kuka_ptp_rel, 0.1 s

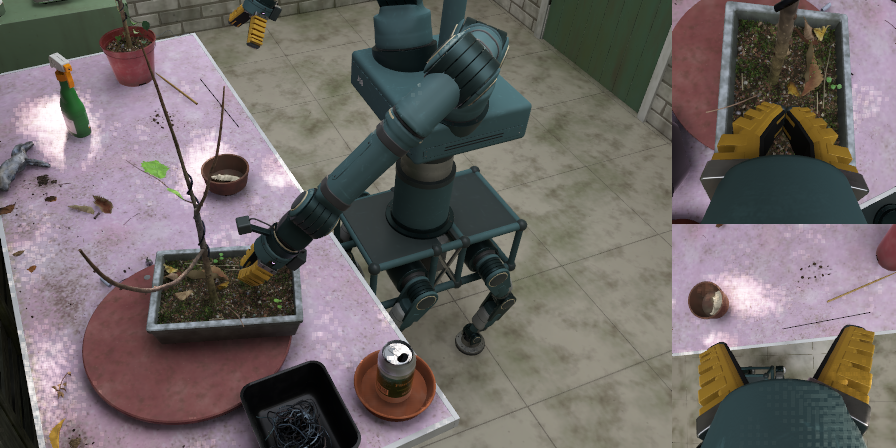R joints -47 30 -78 144 116 31 41, 433 -290 251, 57 5 -82, 9 -100 0, 87. L joints 46 46 23 95 15 9 101, 630 385 144, 59 -25 -77, -39 -92 0, 0. Torso joints 134. Camera 813 1239 1086, -28 -67 -69, -93 38 1

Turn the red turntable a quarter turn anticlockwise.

L: GRIP(0.3)
